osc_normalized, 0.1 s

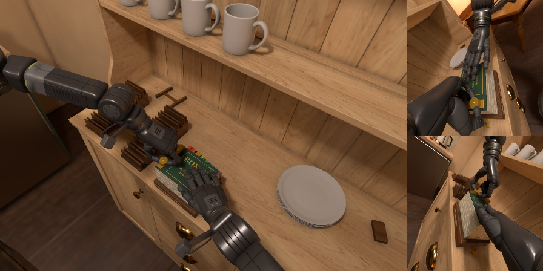R 392 -147 65, 18 21 -96, 59 76 27, 30, tips 56 104 74, 26 143 97, 4 153 102, -18 145 98, -40 123 85. L 436 1 111, 1 0 -100, -29 96 0, 10, tips 18 -29 107, 18 -63 108, 6 -45 63, -10 -42 56, -22 -41 51. Base. Camera 120 -296 726, 57 31 -76, 51 -86 3

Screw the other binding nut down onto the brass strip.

[0.001, 0.002, 0.000, 0.000, 0.000, 0.000, 0.69, 0.000, 0.000, 0.000, 0.000, 0.000, 0.000, 0.000, 0.000, 0.000, 0.000, 0.000, 0.000, 0.000, 0.000, 0.000, 0.000, 0.000, 0.000, -0.002, -0.004, -0.250, 1.00, 0.000, 0.000, 0.000, 0.000, 0.000, 0.000, 0.000, 0.000, 0.000, 0.000, 0.000, 0.000, 0.000, 0.000, 0.000, 0.000, 0.000, 0.000]
